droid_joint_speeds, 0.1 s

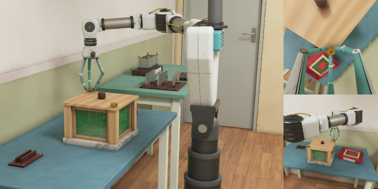R joints 103 54 -106 75 -82 85 -161, 602 -347 964, 0 0 -100, 100 2 0, 27, tips 0 -19 200, 18 10 200, -17 9 200. Torso joints 356. Base. Camera -210 1549 1407, 28 -93 -22, -96 -29 2

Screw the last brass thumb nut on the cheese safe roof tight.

[-0.01, 0.00, 0.00, -0.01, 0.01, -0.01, 1.74, 0.86, 0.000, -0.042, -0.002, 0.000, 0.000, 0.000, 0.011, -0.007, 0.004, 0.000, 0.000, 0.000, 0.00]
